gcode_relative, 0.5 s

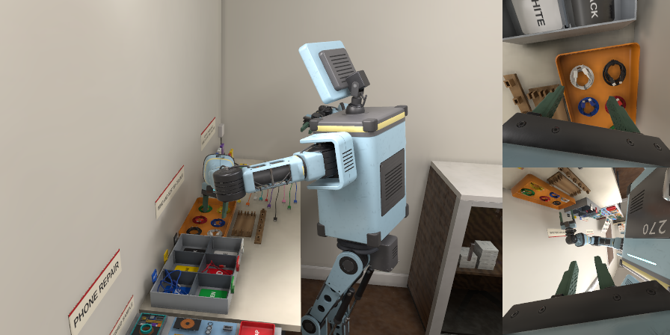R 345 -202 354, -10 98 -20, -99 -12 -9, 31. L 428 346 103, 5 6 -100, 98 18 6, 79. Base. Camera -604 1449 872, 57 -74 -35, -78 -62 3

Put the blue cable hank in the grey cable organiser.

T2 G91 G1 X37.5 Y-60.3 Z-16.2 A0.4 B2.6 C-40.5 S85.3
